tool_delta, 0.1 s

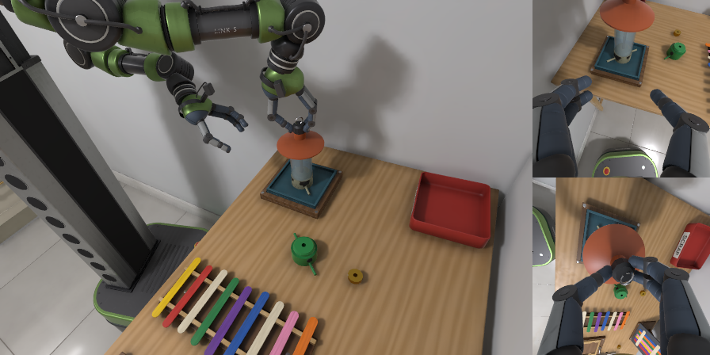R 23 399 592, 23 97 -3, 96 -23 -15, 21, tips 0 -19 144, 12 18 146, -12 19 146. L -145 452 654, 72 64 -26, -33 0 -94, 82, tips 0 50 145, 12 -49 147, -12 -49 147. Base. Camera 606, -9 68 73, 99 13 0

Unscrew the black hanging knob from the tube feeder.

R498501500500515431485t500526488i500478491m500478491 L500500500500500500501t500499500i500500500m500500500
